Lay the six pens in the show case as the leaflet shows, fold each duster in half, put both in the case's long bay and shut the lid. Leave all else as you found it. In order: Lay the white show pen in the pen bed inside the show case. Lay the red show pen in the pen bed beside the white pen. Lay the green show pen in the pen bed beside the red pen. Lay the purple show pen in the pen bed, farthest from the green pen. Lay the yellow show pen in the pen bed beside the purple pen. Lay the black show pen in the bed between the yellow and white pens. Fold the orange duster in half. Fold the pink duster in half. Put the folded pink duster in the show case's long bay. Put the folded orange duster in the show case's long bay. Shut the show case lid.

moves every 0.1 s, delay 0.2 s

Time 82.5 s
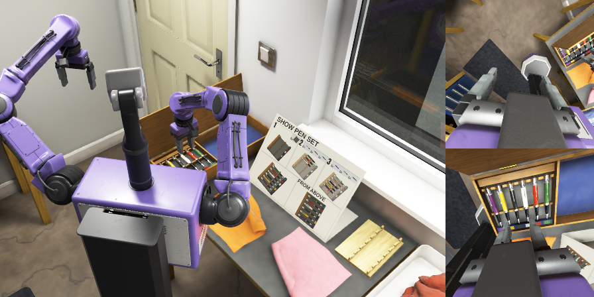C542 R466791573500600501577500564040e507695512 L375725581500600499598500481094e336701514

R501498499499501500500
hold
hold
R501500500500500500500
B500500495
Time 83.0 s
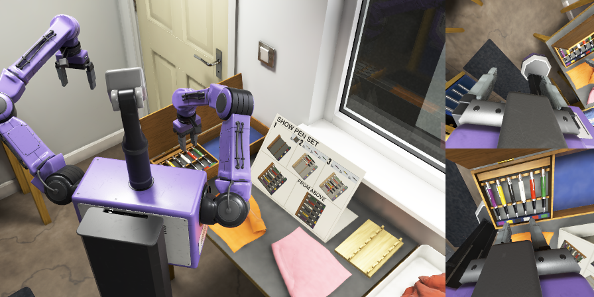C542 R468787571500600500577500563040e509693509 L375725581500600499598500481094e336701514

B499500486
B497500473
L502500500 B496500462
R502500499 B495500452
L503499500 B495500443
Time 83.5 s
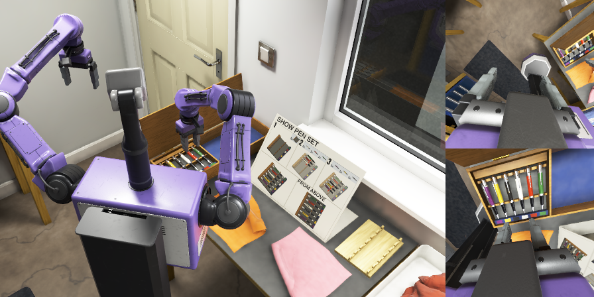C542 R472787570500600500579500561040e510693507 L379725583500600499598500478094e338701517

B494500435
R501500499 B493500427
B492501422
B492501417
R501499499 L501499498 B492501414
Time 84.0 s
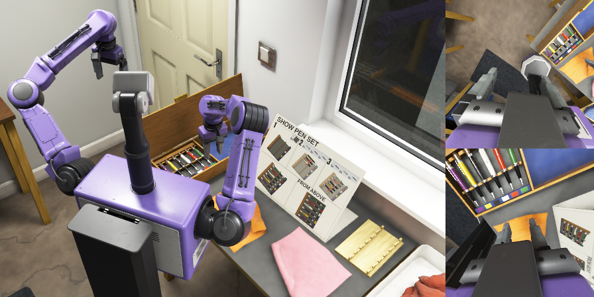C542 R494788559500600500590500544040e520693490 L406725591500600499591500459094e353701534

L501500499 B492501412
B492501412
B492501413
R500500499 B492501416
B492501421
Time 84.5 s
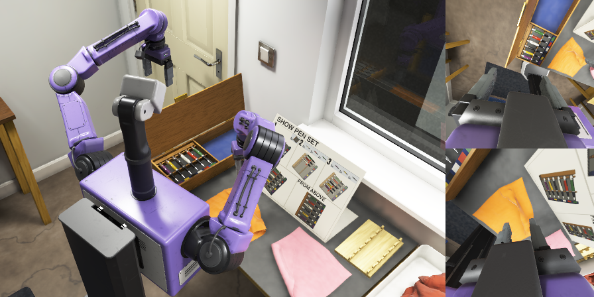C542 R523787535500600500599500516040e526693461 L447725591500600499575500434094e380701552

B493501427
B494501434
R499500501 L499500501 B495501441
L499500501 B495500451
B496500461
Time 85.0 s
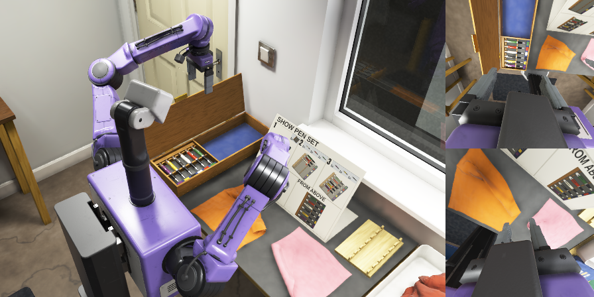C542 R541787507500600500599500489040e525693435 L483725581499600499555500417094e408701562

B497500472
R499499501 L498500501 B499500482
L498500501
R499500502
hold
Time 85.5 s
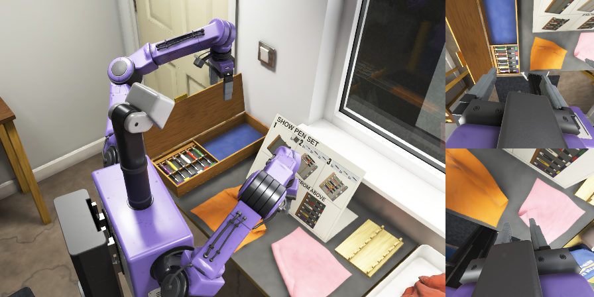C542 R547787493500600500597500476040e522693423 L499725573499600500544500410094e422701564

hold
hold
hold
L500500500
hold
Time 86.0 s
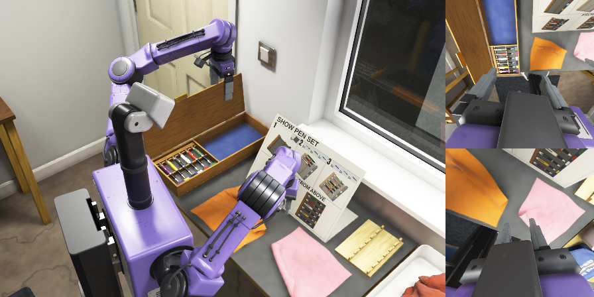C542 R547787493500600500597500476040e522693423 L499725573499600499544500410094e422701564

hold
hold
hold
R497502501500496500500 L499512494500505500497
R493505502500492500503 L498526488500511500490
R487510503500485500500 L496547480500521500500
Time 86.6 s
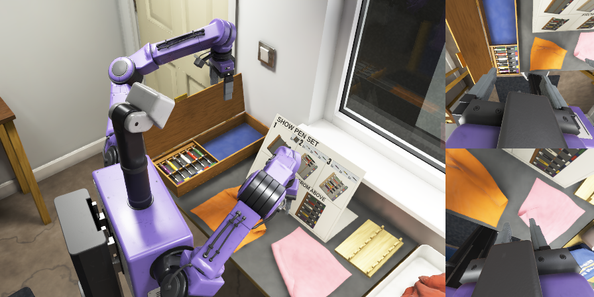C542 R547787493500600500597500476040e522693423 L499725573499600499544500410094e422701564

R482513504500480500500 L495562473500528500493
R479516505500476500500 L494574467500533500500e486546522
R478517506500474500500 L494579464500536500493
R478518506500473500500 L493581463500537500500
R477517506500473500504 L493581463499537499493
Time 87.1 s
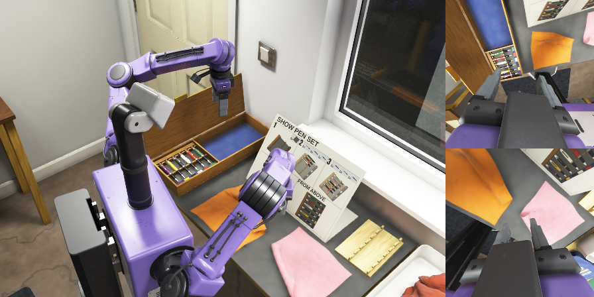C542 R542791494500600500600500494043e522694424 L497741567499600500521500402077e418711569

R477517505500473500500 L493581463499537499500
R476517505500473500500 L493582463499537499494
R477519504500474500500 L493581463499536500500
R477520504500475500500 L492580463499534500496
R477523501500477500500 L490577464499531500500e505523505
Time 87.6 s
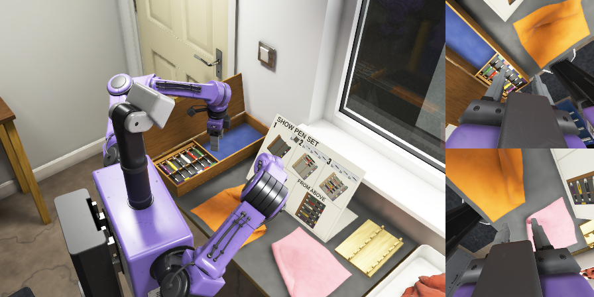C542 R534797497500600500596500528047e524697427 L495772553499600500473500404057e415725574

R476526499500480500503 L488575466500528499497
R475532495500483500500e504512509 L485571468500523499500
R475536492501487500500 L483567470500518499500
R477537489 L482557474499512499500
R481534488501495500500 L483546479
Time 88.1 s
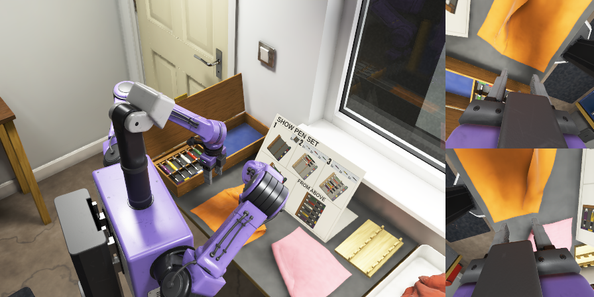C542 R525806497500600500583500555050e525701430 L491801540499600501438500422050e417733576

R487524490 L488529487
L493515493500501500500
L497506497
hold
hold
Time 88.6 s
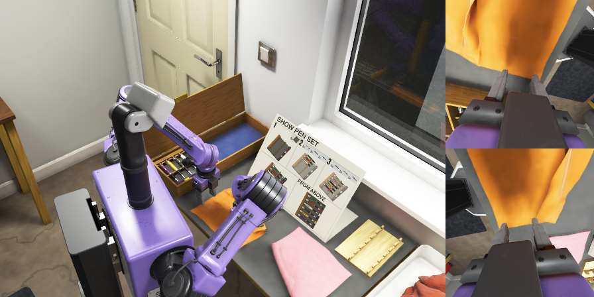C542 R518818494500600500579500562050e525704434 L485818533500600500430500429050e418738577

hold
R495509494499501500500 L493508496500503500500
R491518488 L487517492500506500500
R488525485 L484524490500506500500
R489525486 L485525491
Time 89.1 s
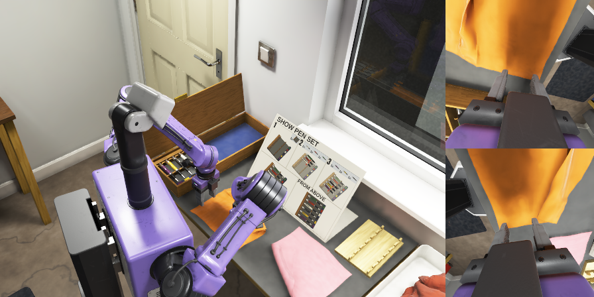C542 R518818493500600500579499561050e525704434 L485818533500600500429500429050e418738577

R492522490 L489522493
R496518494500500501494 L494518496500501500494
R498512498 L497512498
R501507500500500500493 L500507500500500500493
L501505501
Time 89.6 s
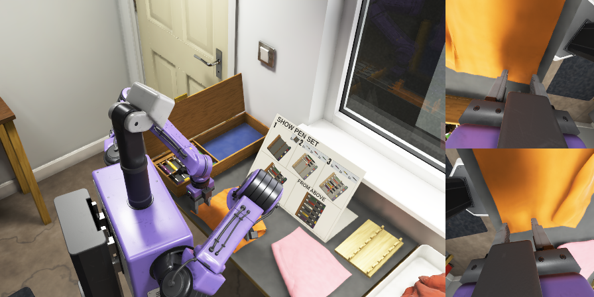C542 R514827489500600500579500561044e523706438 L480827530500600500426500433044e418741577

R502505501500500500490 L503505503500500500490
R503505502
R504505503500500500490 L504505504500500500490
R504505503500500500490 L504505504500500500490
R504505503500500500490 L504505504500500500491
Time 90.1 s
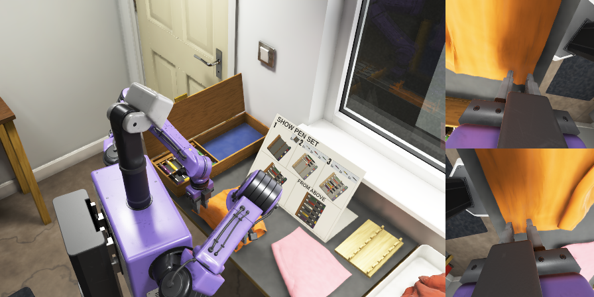C542 R514827489500600500579500561028e523707438 L480827529500600500426500433028e419741577

R505505503500500500490 L504505504500500500491
R505505504500501500490 L504505503500500500495
L504505503500500500495
R505505503500500500493 L503505503
hold
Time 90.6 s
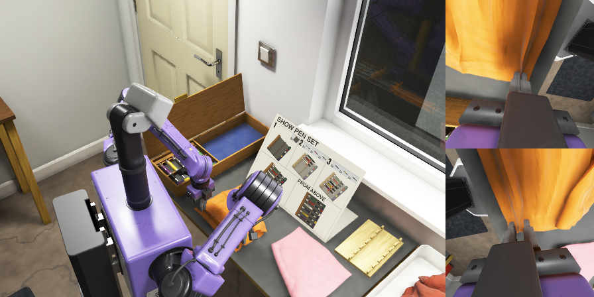C542 R514827489500600500579500561014e524707438 L480827530500600500425500433003e419740577

hold
hold
hold
hold
R503491502 L503492503e495502499
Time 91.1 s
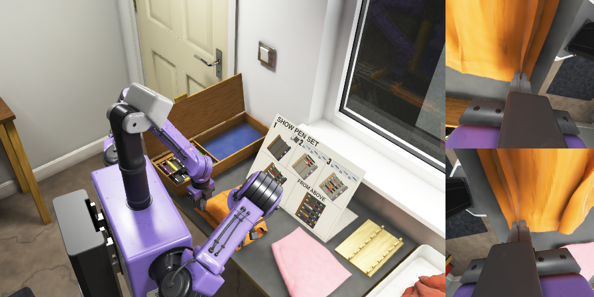C542 R515827489500600500579500561005e524707438 L480827530500600500425500433003e419740577

R504476503 L504476504
R505454504500500500495 L505454505
R504434503500499500500 L504434504500501500500
R503420503e500465461 L504421503
R504414503500498500500 L505414503500502500500
R506412504500498500500 L507412505500502501500
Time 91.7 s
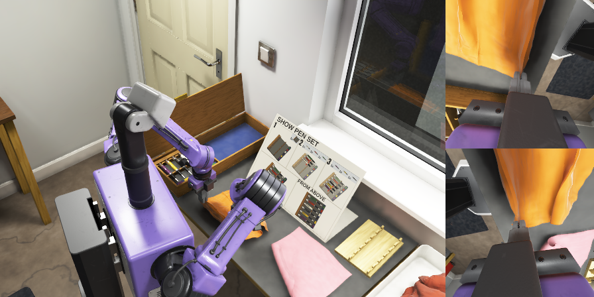C542 R517815491500600500579500561002e524702433 L482815531500600500425500434003e415739576

R507413505 L507412506500503501500
R509421507500498500500 L509420508
R512435510 L512434511
R521465518 L522465518e513486500
R532496527 L532496527500501500500e519495502
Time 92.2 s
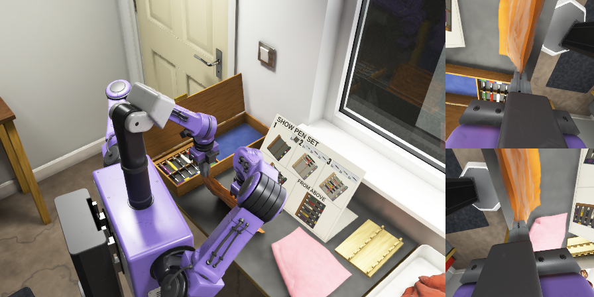C542 R519783492500600500578500563002e521690419 L485783533500600500424500436003e412731575

R541523535 L541523535
R546538539e519541537 L545537539
R547545540 L547544540
R547547539 L546546540
R547547539 L547547540
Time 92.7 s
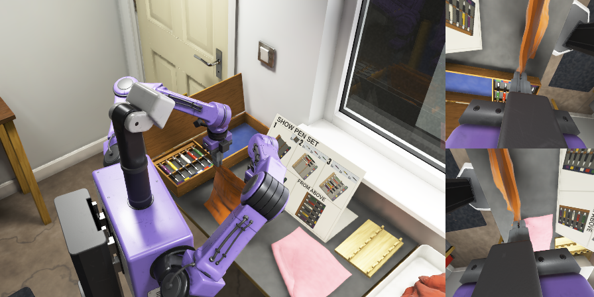C542 R531783503499600499578501563002e524695424 L497783544500600500423499436003e418728575

R546547538 L546546540
R542542535 L542542536e536512499
R535536529 L535535530
R523524519 L523524520
hold
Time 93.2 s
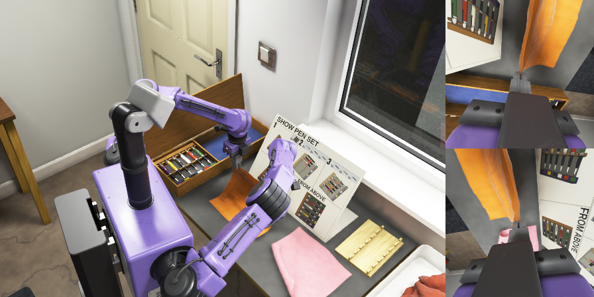C542 R548800517499600499577501563002e528716439 L514800558499600499423499436003e433730575

hold
hold
hold
hold
hold
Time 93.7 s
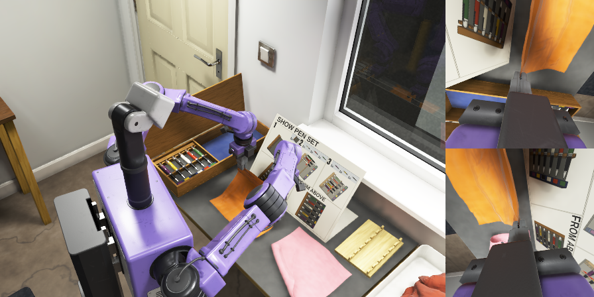C542 R553805520500600500577500563002e528725444 L519804562500600500423500436003e438733575

R495503494 L493502493
R488505487 L485505485
R479508478 L475508475
R472511472 L468511468
R468513468e506474480 L464513465
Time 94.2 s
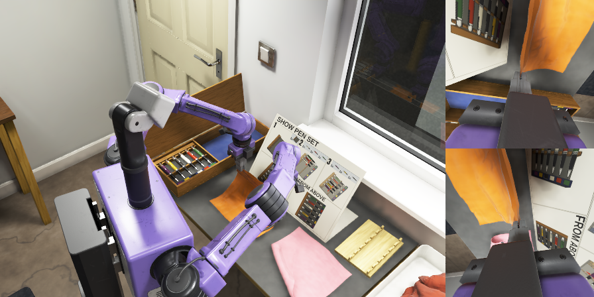C542 R551806519500600500577500563002e528723443 L517805560500600500423500436003e437733575

R466516467e505478481 L462517464
R467520468 L463521465
R468524470 L466524468
R472525474 L471525473
R478524480 L477524479
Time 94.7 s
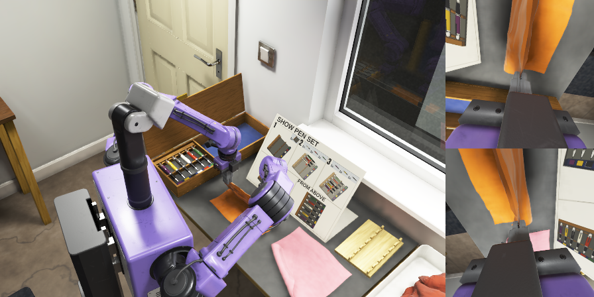C542 R539811507500600500578500563002e530714436 L503811547501600500423501436003e428734576

R487524488 L486524488e497511501
R495524495 L494524495
R502525501 L501525501
R506525505 L506524505
R508522507500499500500 L508522507
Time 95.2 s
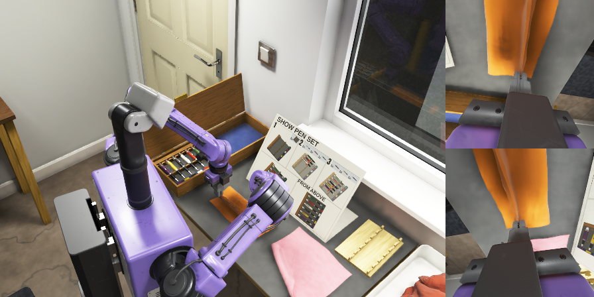C542 R533820501500600500577500563002e530713435 L496820541500600500423500436003e425738577

R508518506500499500516 L508518507500500500516
R507512505 L506513506
R505508504500500500530 L504510504500500501530
L504504504
R503503503500500500517 L502504502500500500517
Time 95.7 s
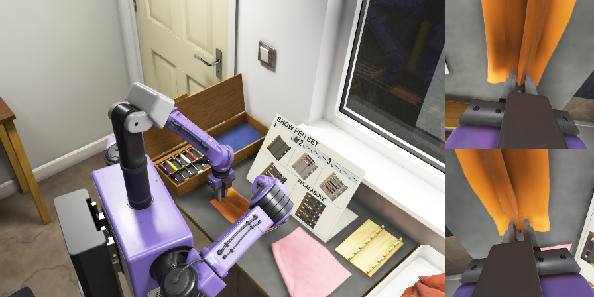C542 R535827503500600500577500564032e530719439 L499827543500600500423500436033e429740577

L502504502500500500500
R501503501500500500515 L500504500500500500514
R500504499 L499504499
R498503498 L497504498
hold
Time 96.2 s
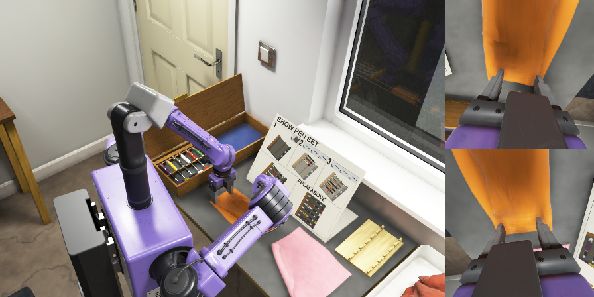C542 R536827504500600500577500564066e530720439 L500827544500600500423500436066e430740576

L497504498
hold
hold
hold
hold
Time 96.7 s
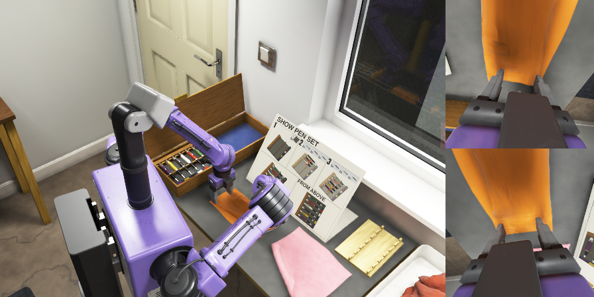C542 R535827504500600500577500563066e530720439 L500827544500600500423500436066e430740577

R499490498500500500490 L498491498500500500490
R502477496500500500490 L501478496500500500490
R513465488500500500494 L514466488500500500490
R526460477 L530461477500500500494e528484496
R541468463500501500500 L547468464e554483490
R553478453e523487453 L561478453e572486482
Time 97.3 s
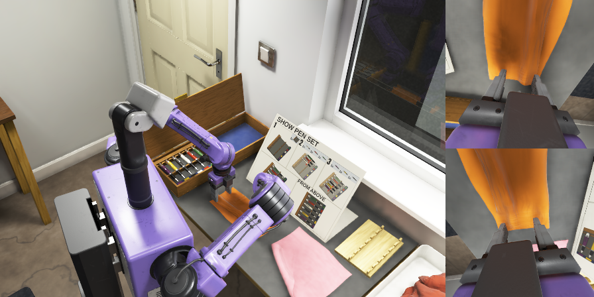C542 R536823503500600500577500564050e530716437 L500823543500600500423500436056e429738576

R561488447500502501500 L569487447e581488474
R564494444 L573493443500499500500e584493465
R565497442499502500500 L574496442e580497458
R564498442499502500500 L574497442e576501451
R563500443 L572500443e570507446
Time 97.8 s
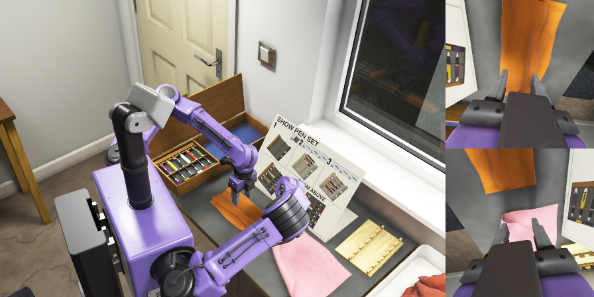C542 R554814487500600500578500562050e538711420 L520814527499600500423499436050e454733569

R561502445 L571502444e563512442
R559507447500502500500 L568507446e555516439
R556510450 L564510450e548520437
R548513457 L554513457e540522440
R538513466 L543514466500499499500e529522449
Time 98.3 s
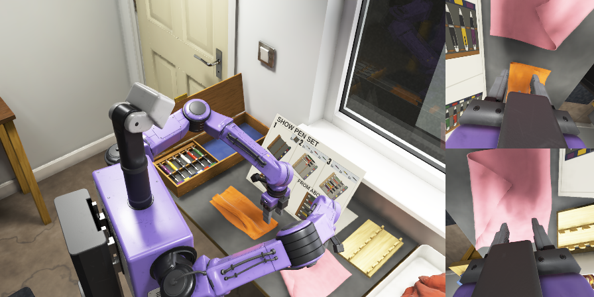C542 R577814466499600500579500561050e544714403 L547814506499600500424499436050e480735549

R524510479 L528511478
R513506489
hold
R501501499
hold
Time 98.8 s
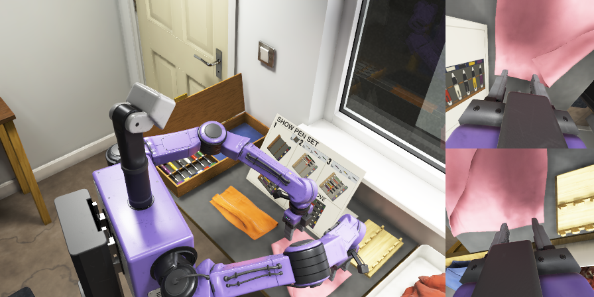C542 R591818453499600500580500560050e547720396 L562818493499600500424499435050e491742531

hold
R506509504500501500500 L504509507500500499500
R512517508500502499500 L507517513
R515524510 L509524517
R514525510 L509526516
